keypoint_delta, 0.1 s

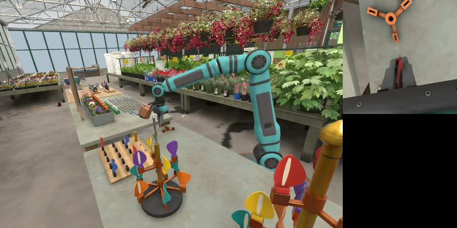R -97 416 966, -5 100 3, 79 6 -61, 9. Base. Camera 509, -2 35 94, 100 5 0

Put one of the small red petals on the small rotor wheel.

R515516526507501498492500508
